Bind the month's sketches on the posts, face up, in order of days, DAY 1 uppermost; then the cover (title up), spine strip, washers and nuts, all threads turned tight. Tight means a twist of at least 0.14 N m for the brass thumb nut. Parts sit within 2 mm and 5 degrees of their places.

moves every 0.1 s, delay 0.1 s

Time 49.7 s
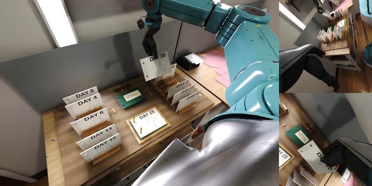C547 R521579382542583464456554572000t516543623i522556625m503555625e573532345 L393580233500600500469500405096t515512623i521394624m504394625e404532143 E458548

R479524451480500489500
R484532457479501488500
R489541462477501488500
R492546465476501488500
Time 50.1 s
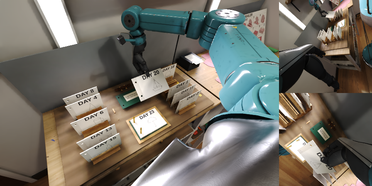C547 R513589361555561443468579553000t516543623i522556625m503555625e561535348 L393580233500600500469500405096t515512623i521394624m504394625e404532143 E458548

R493547467476501488500
R494544471478500489500
R496539478480500490500
R498528487486500491500
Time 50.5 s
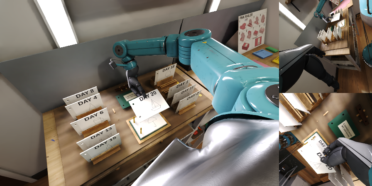C547 R510607346562527426485596522000t516543623i522556625m503555625e546549348 L393580233500600500469500405096t515512623i521394624m504394625e404532143 E458548

R499516495492500494500
R500507499496500497500
hold
hold
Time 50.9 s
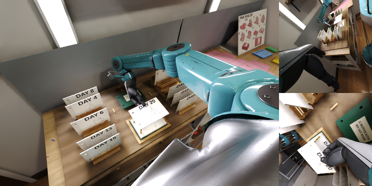C547 R509614342564508424494600506000t516543623i522556625m503555625e536557345 L393580233500600500469500405096t515512623i521394624m504394625e404532143 E458548

R500500500501500501500
hold
hold
R500502500
